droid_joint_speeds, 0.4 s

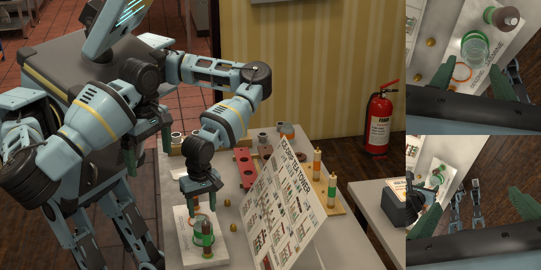R joints 117 37 -64 112 -72 115 -100, 400 -166 434, 0 0 -100, 0 -100 0, 110. L joints 108 22 -109 116 -101 73 -113, 362 54 131, 0 0 -100, -48 -87 0, 56. Torso joints 458. Base. Camera 1149 -885 1055, -55 68 -48, 79 61 -6

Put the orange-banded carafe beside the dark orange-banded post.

[0.00, 0.00, 0.00, 0.00, 0.00, 0.00, 0.00, 0.00, 0.20, 0.64, 0.07, 0.49, 0.11, 0.13, 0.22, 0.38, 0.000, 0.000, 0.000, 0.000]
